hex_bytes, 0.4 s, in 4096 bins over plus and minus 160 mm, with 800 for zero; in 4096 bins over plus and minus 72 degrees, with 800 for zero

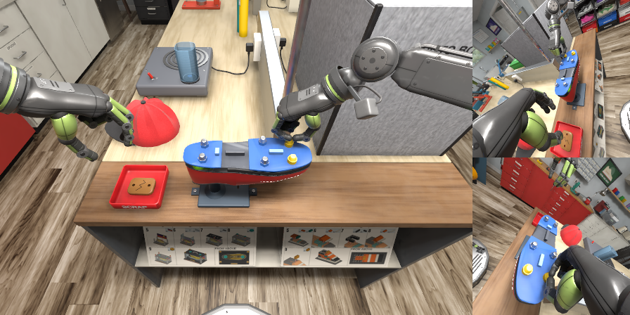R 123 383 371, 0 100 0, -98 0 20, 0, tips 18 36 106, 19 51 107, 6 43 74, -10 40 66, -21 39 60. L -223 297 276, 3 100 1, -76 3 -64, 44, tips 15 -18 124, 24 -76 126, 6 -77 125, -10 -40 66, -22 -39 59. Base. Head 0 50. Camera 1387, 0 77 64, 100 0 0

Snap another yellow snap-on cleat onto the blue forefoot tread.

80A8028C27FC7FE801FF58248C277682F74E7768017FE7DC7FF7FF7E47FB7FF7E680780D7FC8008008008AB800800800800800800800800800800800800800800800800800800800800
